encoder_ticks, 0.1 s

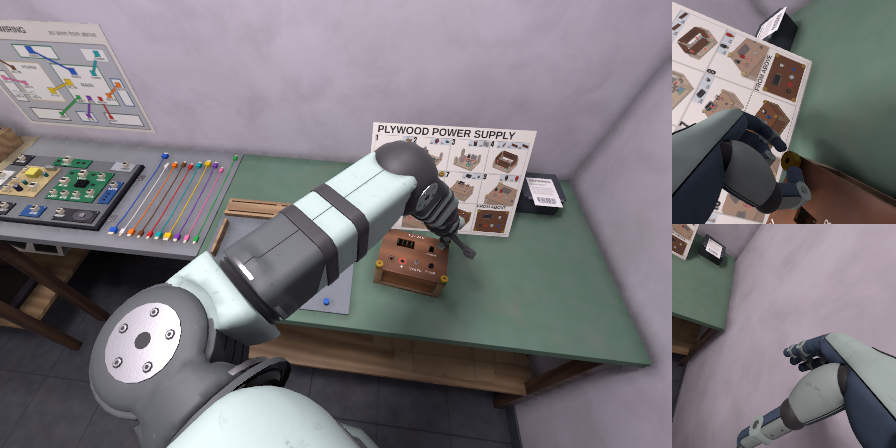R joints 166 -1 -85 100 -79 -37 -11, 332 -454 549, 0 0 -100, 100 0 0, 81, tips 13 -10 103, 18 89 104, 3 90 105, -11 90 102. L joints 100 -4 1 66 4 3 5, 650 167 84, 0 0 -100, -100 -3 0, 12, tips 14 -22 91, 14 -56 92, 6 -37 62, -8 -34 55. Torso joints 837. Base. Head 43 52. Camera 109 50 763, 45 42 -79, 69 -73 0
3934,2033,1077,3184,1152,1623,1927,81,13,-10,103,18,89,104,3,90,105,-11,90,102,3184,1999,2063,2803,2093,2088,2104,12,14,-22,91,14,-56,92,6,-37,62,-8,-34,55,837,0,0,2048,2541,2639

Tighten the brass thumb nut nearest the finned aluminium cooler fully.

3934,2033,1077,3184,1152,1623,1927,81,13,-10,103,18,89,104,3,90,105,-11,90,102,3183,2000,2063,2802,2092,2087,2104,7,14,-25,91,14,-51,92,6,-37,62,-8,-34,55,837,0,0,2048,2541,2639
